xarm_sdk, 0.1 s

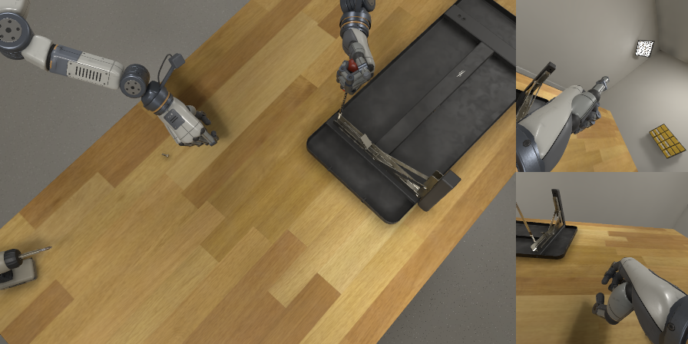R 448 189 84, -17 49 -85, 90 42 7, 9, tips 18 30 106, 18 64 108, 6 43 74, -10 40 66, -22 39 59. L 467 453 305, 67 -74 -2, -74 -67 -2, 0, tips 66 -95 80, 22 -36 65, 5 -33 66, -12 -32 67, -28 -38 70. Camera 956 315 1205, -33 -2 -94, 4 100 -3
right.set_servo_cartesian([447.8, 188.6, 83.5, 175.4, -31.2, 117.3])
right.set_gripper_position(81)
right.move_thumb(17.8, 29.5, 106.5)
right.move_index(17.9, 64.0, 107.9)
right.move_middle(6.2, 43.3, 73.9)
right.move_ring(-9.7, 39.8, 65.6)
right.move_little(-21.5, 39.5, 59.1)
left.set_servo_cartesian([466.7, 452.6, 305.3, -141.4, -88.2, -86.5])
left.set_gripper_position(0)
left.move_thumb(65.7, -95.2, 79.8)
left.move_index(21.8, -35.9, 65.1)
left.move_middle(4.9, -33.0, 66.4)
left.move_ring(-11.7, -32.0, 66.5)
left.move_little(-27.6, -38.2, 70.3)

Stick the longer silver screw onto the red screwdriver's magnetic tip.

right.set_servo_cartesian([449.0, 215.8, 97.1, 175.6, -33.1, 118.2])
right.set_gripper_position(85)
right.move_thumb(17.8, 29.5, 106.9)
right.move_index(18.1, 64.2, 107.9)
right.move_middle(6.2, 43.2, 73.3)
right.move_ring(-9.8, 39.8, 65.6)
right.move_little(-21.1, 39.5, 59.0)
left.set_servo_cartesian([467.0, 458.5, 301.1, -154.5, -88.4, -73.5])
left.move_thumb(64.1, -96.0, 80.1)
left.move_index(21.9, -39.1, 59.4)
left.move_middle(5.2, -37.0, 60.5)
left.move_ring(-10.9, -33.5, 62.0)
left.move_little(-27.7, -38.3, 68.6)
